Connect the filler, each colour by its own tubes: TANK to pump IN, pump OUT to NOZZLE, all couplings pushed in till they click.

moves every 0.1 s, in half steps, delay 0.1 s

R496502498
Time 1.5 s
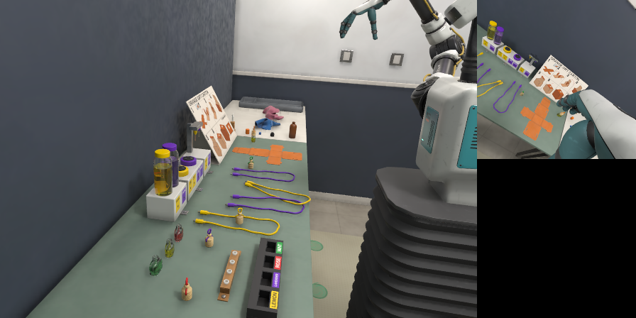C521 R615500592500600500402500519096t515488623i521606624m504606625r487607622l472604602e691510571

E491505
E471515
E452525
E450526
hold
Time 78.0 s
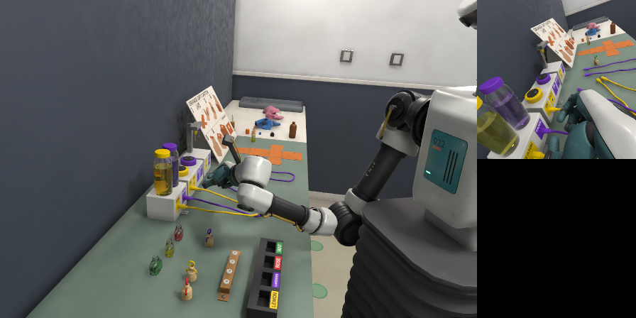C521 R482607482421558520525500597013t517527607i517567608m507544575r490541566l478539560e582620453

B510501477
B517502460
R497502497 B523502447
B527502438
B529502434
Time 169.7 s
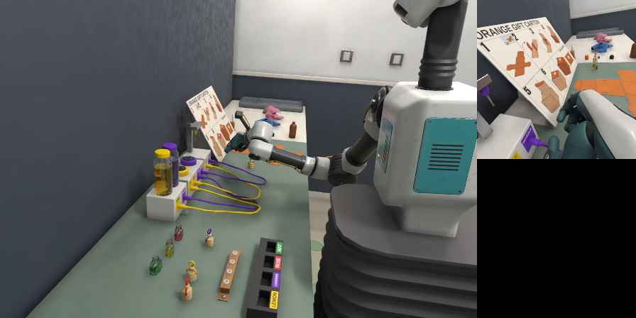C521 R495614575430569517518493598012t518528606i518566608m506543574r490541566l478539560e597609518

R489492483500494506500
R478482466498486513500
R468476453495482518500
R464474449494480520500
R467476454495482518500
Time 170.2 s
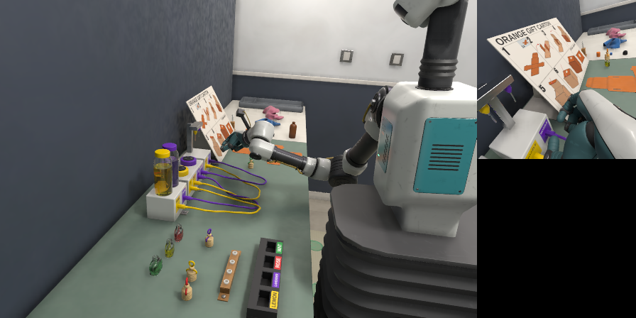C521 R489610568422562508508497600012t518528606i518566608m506543574r490541566l478539560e597610517

R475484466497486514500
R488492481498492507500
hold
hold
hold
B499502502
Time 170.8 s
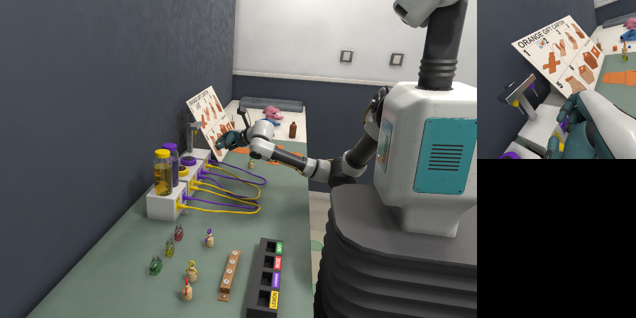C521 R484606562417556500500499600012t518528606i518566608m506543574r490541566l478539560e596611515

B495506504
B490513507
B484520511
B478526515
R503498494 B474531518
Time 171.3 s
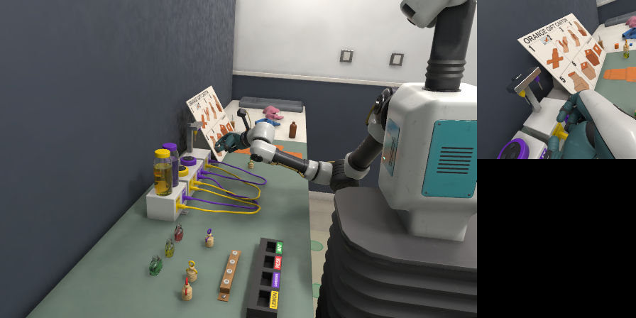C521 R484607553417556498498499600012t518528606i518566608m506543574r490541566l478539560e598612509

B470536520
B466540522
B464543524
B462545526
B461546526
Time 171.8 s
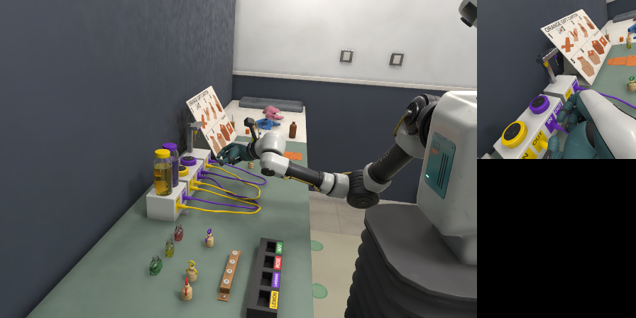C521 R489606520417556492490499599012t518528606i518566608m506543574r490541566l478539560e605612486

B462546526
B462545525
B463542524
B466539523
B470535521
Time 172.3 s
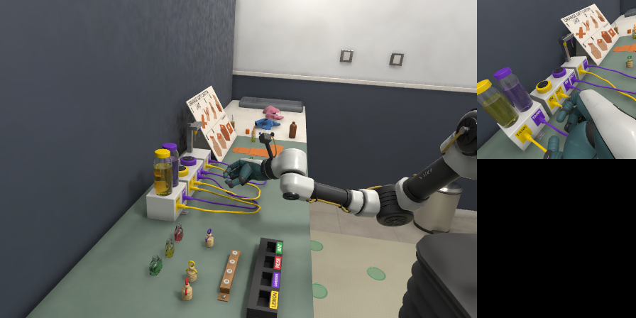C521 R497606480419556484480499598012t518528606i518566608m506543574r490541566l478539560e618610461

B474532518
B479526514
B483520512
B486514510
B492508505
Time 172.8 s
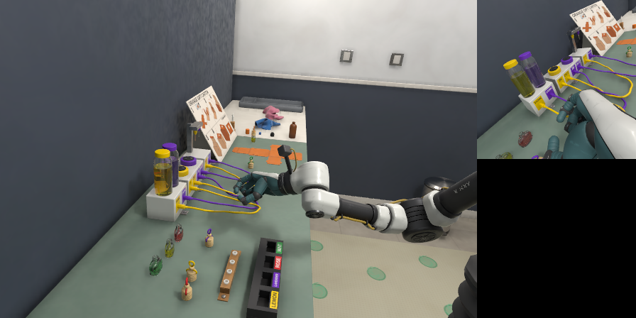C521 R505607457420556479474499597012t518528606i518566608m506543574r490541566l478539560e625611442

hold
hold
hold
hold
hold
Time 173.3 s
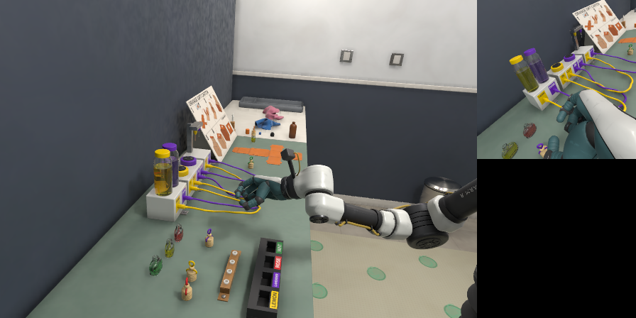C521 R505607453420556478473499596012t518528606i518566608m506543574r490541566l478539560e626611438

hold
hold
hold
Rt500499502i499502503
Rt501492510i498510512
Rt500478517i497525517
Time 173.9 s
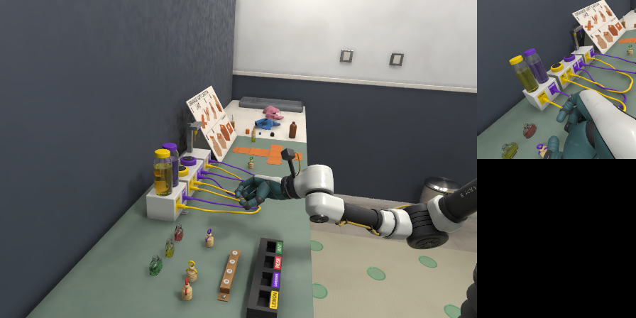C521 R506606453420556478473499596014t518527608i517568610m506543574r490541566l478539560e626611438

Rt498468514i498532511
Rt499470506i500525503
Rt498482499i501513498
Ri501504499
hold
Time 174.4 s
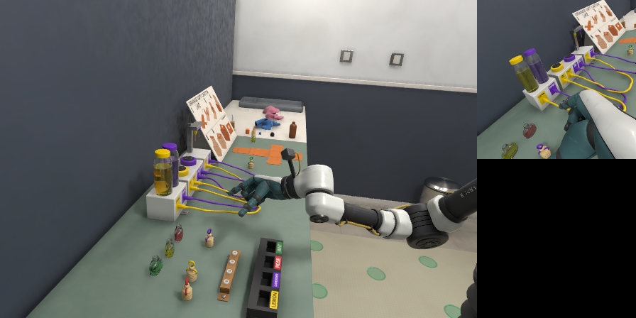C521 R506606453420556478473499596069t516489623i515603625m506543574r490541566l478539560e626611438

Rt499499500
hold
R497504486501496497500t500517501i500488501
R488512466503488494500t500517501
R480520443504480491500t500513500i500487500
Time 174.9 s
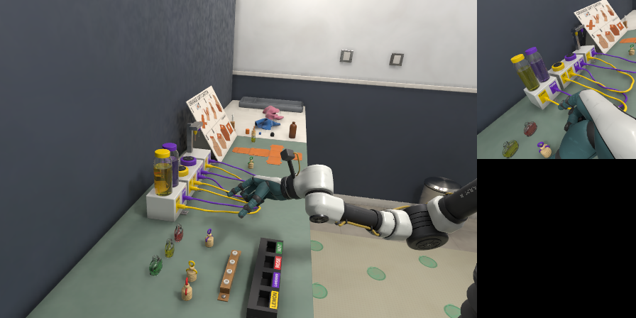C521 R505607451421557477471499596058t515497625i515597625m506543574r490541566l478539560e625612438

R474526428507476487500t500512500i500488500
R469528419506472485500t500515500i500487500
R469528419506472485500t500512500i500487500
R474524428506474485500t500506500i500495500m500500499r500500499
R481518444505480488500t500501500i500497500m499500500r500499500
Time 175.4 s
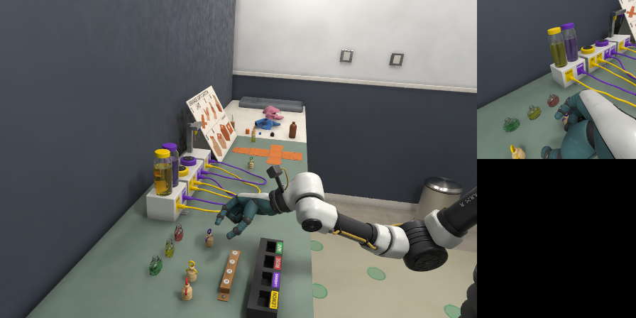C521 R498614431436567463449499586028t515517624i515577625m506543574r490541566l478539560e617615423

R489512463503488494500t500502500i500495500
Rt501511498i501486498m500500498r500500498l500501498
R503502496500498500500t500503500i500496500m501500500r500500499l501500500
Rt500498500i499504500r500500501
R502500499i499507501r500500501l500500501
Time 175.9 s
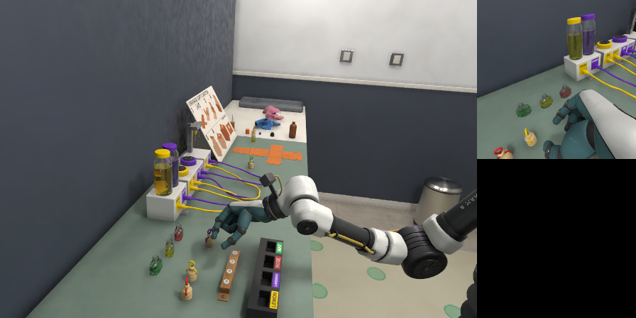C521 R496617425442571459442500582018t515523624i516569625m506543573r490540565l479539559e613615416

R495502496503500496500
R483506489508500489500
R473512483515500481500
R464516476520502473500
R461516474520502471500
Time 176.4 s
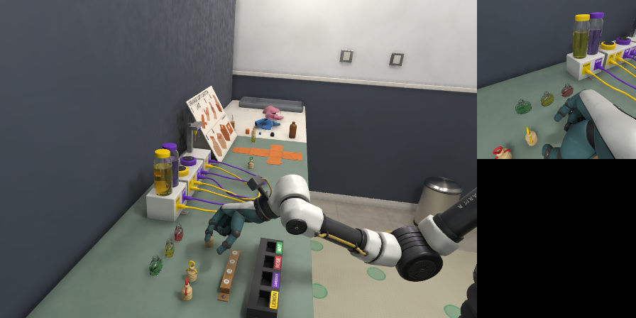C521 R492619423450579465443500582025t515519624i515575625m507543574r490540566l478539560e607613412

R460516472520500471500
R463520474520500473500
R470522478516500480500
R477528483511500487500
R485534490505500493500
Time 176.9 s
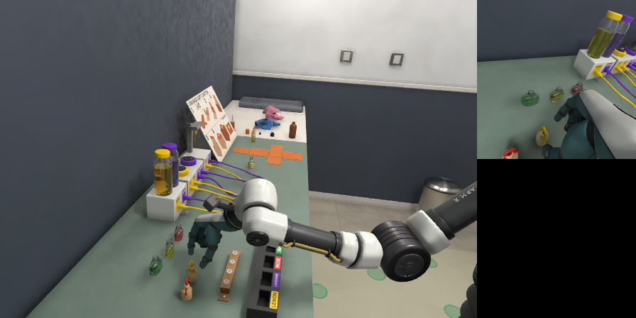C521 R482625417471593480443500582025t515519624i515575625m507543574r490540566l478539560e590602398

R491538491
R493536490
R495528491
R498514496
hold
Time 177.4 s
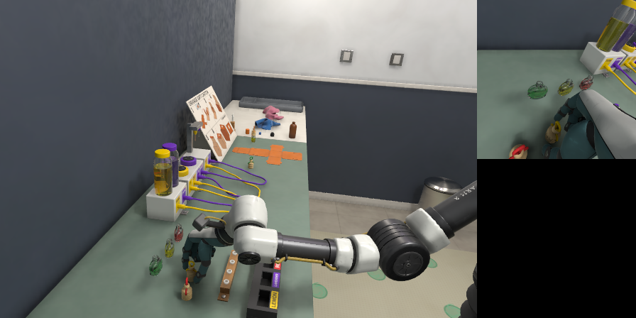C521 R480633415473594481443500582025t515519624i515575625m507543574r490540566l478539560e587599396

hold
Rt500505500i500495500
hold
Ri500495500
Rt500503500i500495500
Rt500503500i500495500
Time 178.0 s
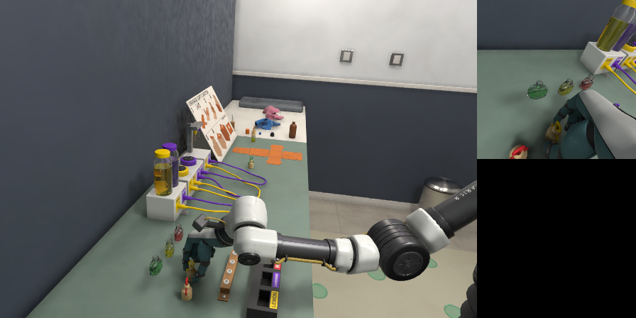C521 R480634415473594481443500582018t515524624i515570625m507543574r490540566l478539560e587599396

Rt500503500i500495500
Rt500503500i500495500
Rt500503500i501495500
Rt500503500i501494500
Rt500502500i500496499
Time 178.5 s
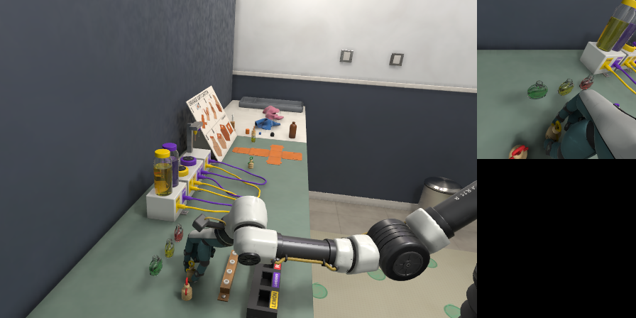C521 R480634415473594481443500582011t515527624i515563626m507543574r490540566l478539560e587599396

Rt500508498i501492497m500500498r500500498l501500498
Rt501514496i502488495m500500497r500500497
Rt501515495i502487495m500500497r500500497l501500497
Rt501516496i502486496m500500497r500500497
Rt501515496m500500497r500500497l501500498
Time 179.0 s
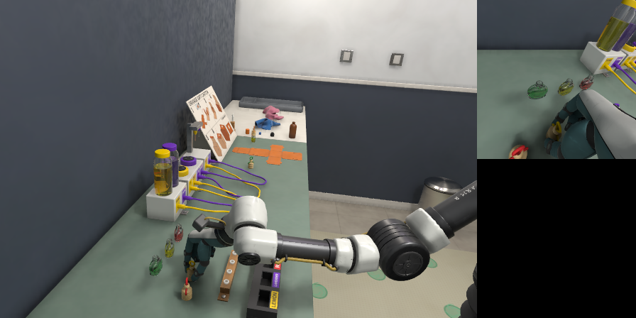C521 R480634415473594481443500582008t515529624i516561625m507544571r490540563l479539557e587599396

Ri502486495m500500497r500500497l501500498
Rm500500497r500500497l500500498
hold
Rm500500497r500501497l500500498
R504498500
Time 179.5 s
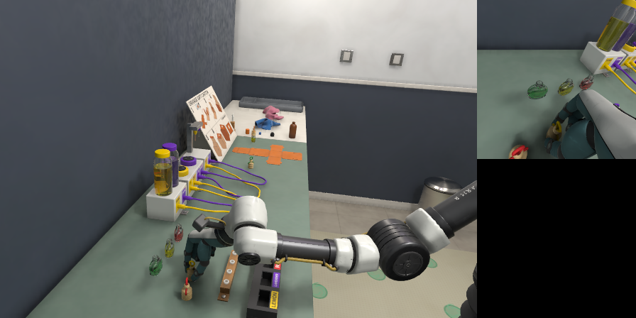C521 R480634415473594481443500582008t515529624i515561625m507544567r490540559l479539554e587599396

Rm500500497l500501498
hold
Rm499501498r500501499l500501499
hold
R502498499
R502482499r499502499l500501499
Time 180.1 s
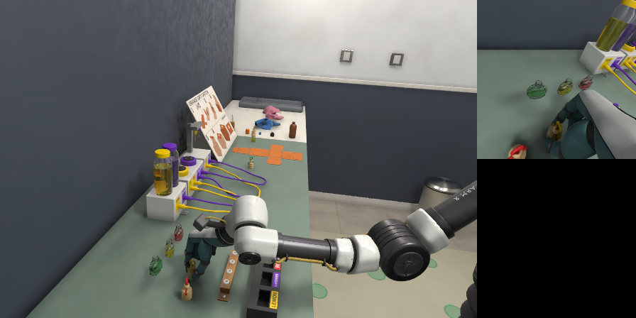C521 R480633415473594481443500582008t515529624i515561625m506545563r490541557l478541551e587600396

R502464499
R502454499
R504454498502500499500
R502454499
R501460497
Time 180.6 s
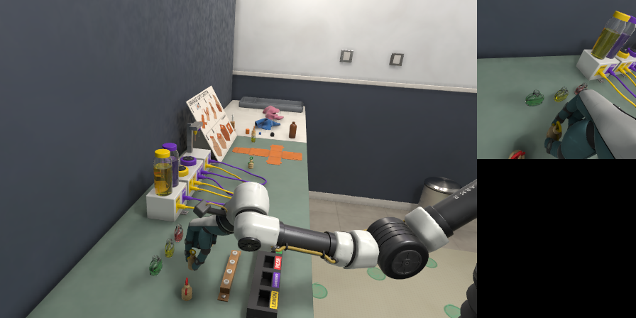C521 R480625415473594481443500582009t515529624i515561625m506545563r489543556l478542551e586598396

R501476497
hold
hold
R502500499
R504500503
R513500520500494500500
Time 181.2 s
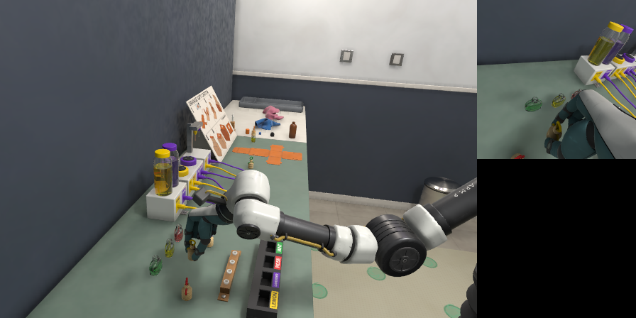C521 R480619415473594481443500582009t515529624i515561625m506545563r489543556l478542551e585597396

R524500539500488500500
R530500554500486500500
R533500560500484500500
R533500561500484500500
R533500560500484500500
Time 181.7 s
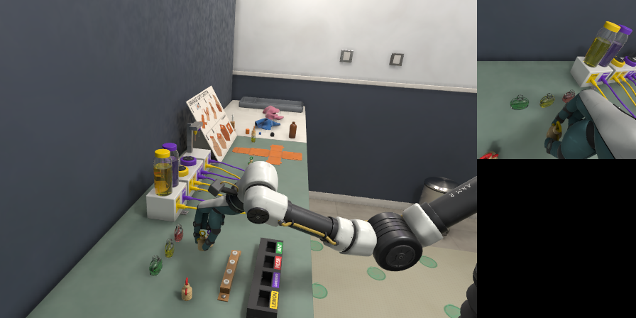C521 R486619426475595479435500576009t515529624i516561625m506545563r489543556l478542551e590601406

R533500560500484500500
R533500560500484500500
R533500560500484500500
R533500560500484500500
R533500561501484502500
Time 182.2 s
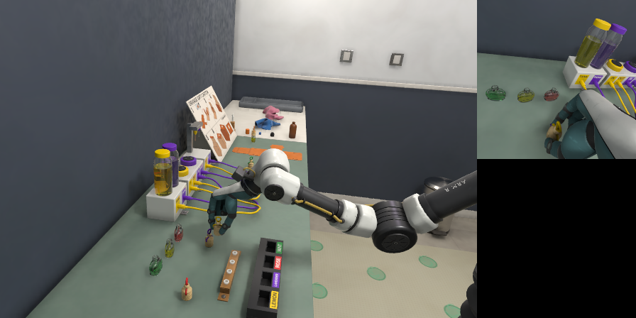C521 R494619443479595475424500565009t515529624i516561625m506545563r489543556l478542551e598603425

R533500561501484502500
R533500560498484501500
R533498560498484501500
R533500560500484500500
R533500560500486500500
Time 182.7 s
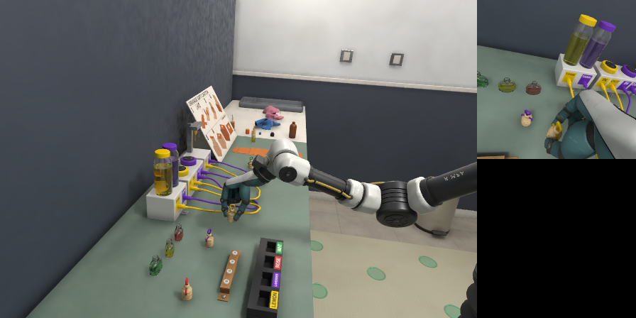C521 R503619460482594472415500553009t515529624i516561625m506545563r489543556l478542551e609598445

R530504554500486500500
R525508546500488500500
R515514528500492500500
R508522514t502515496i502486496
R504526503
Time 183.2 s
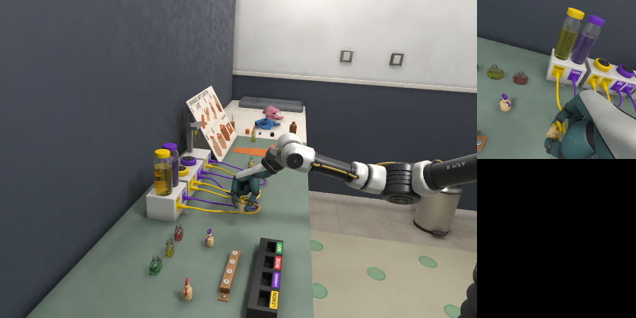C521 R510620473486594470410500543009t515529624i516561625m506545563r489543556l478542551e616591458

R502526499
R501526497
R501528497
R499528498
R500526500
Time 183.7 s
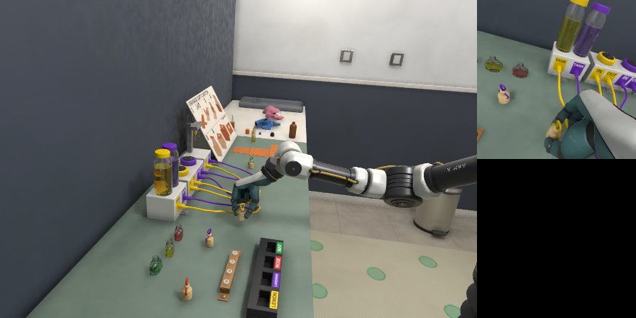C521 R510628473486594470410500543008t516530624i515561626m506545563r489543556l478542551e617593456

R501524497
R501524497t501510497i502488496
R501514497t500504499i500496499
Rt500499500i500501500
R502500499t500497500i500503500
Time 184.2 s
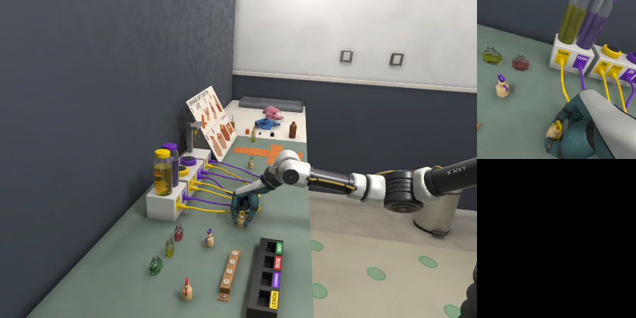C521 R510633473486594470410500543009t516529624i515561626m506545563r489543556l478542551e616595454

Rt500495500i500505500
Rt500493500i500509499m500499505r500498504l501498504
Rt500497500i500506499m500499504r500499504l500499503
Ri500503500m500499509r500498507l501498506
Rm500500506r500500504l500500503
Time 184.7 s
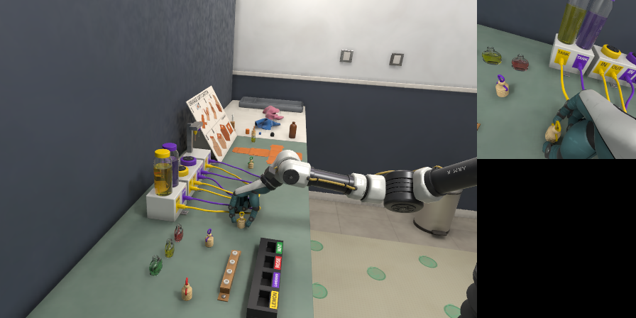C521 R510633473486594470410500543020t516522624i515570625m506544566r490542559l478540553e616595454

Rm500500503r500500503l500500503
Rt499500500m500500502r500500502l500500502
Rm500500502r500500502
hold
R502498499m500501502r500500501l501500501
R503486501r500499501
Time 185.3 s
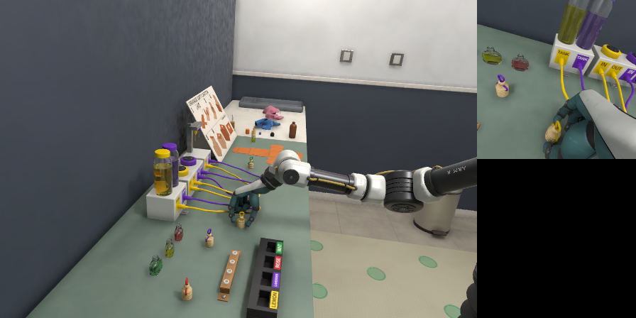C521 R510633473486594470410500543019t515523624i515571626m506543573r490541565l478539558e616595454

R505470504m500500501
R507458508r500499501
R507454510
R506460506
R505470504
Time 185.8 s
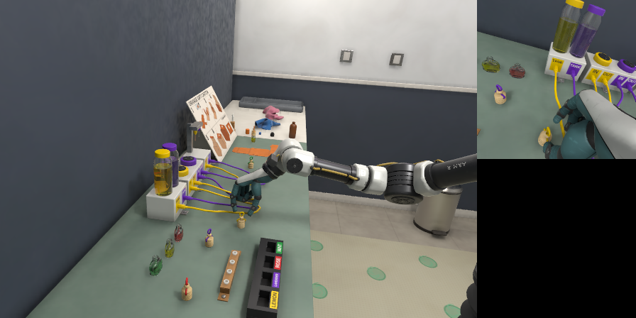C521 R511624476485594470410500543019t515523624i515571626m506543574r490540566l479539559e618591458

R501484502
R500494500
hold
hold
R509484495t500499500i500501500
R516466491t500494500i500506500
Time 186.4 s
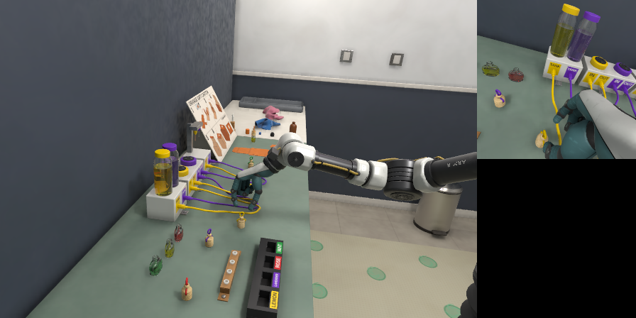C521 R511621476486594470410500543019t515523624i515571626m506543574r490540566l479539559e618589460

R533460482t500490501i500510500
R547466474t500495501i499505500
R546474472t500490500i499509500
R535482476i500507500
R519492485
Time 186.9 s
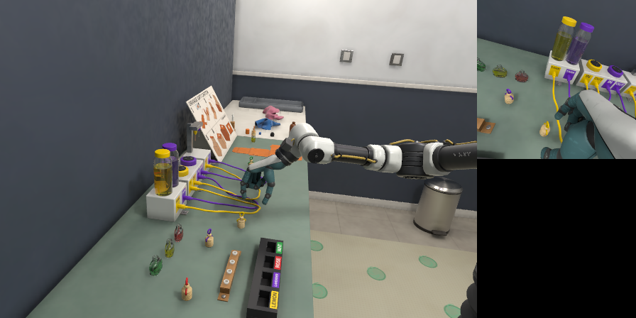C521 R520612472485594471410499543033t515514625i515580626m506543574r490540566l479539559e630577471

hold
hold
hold
hold
hold
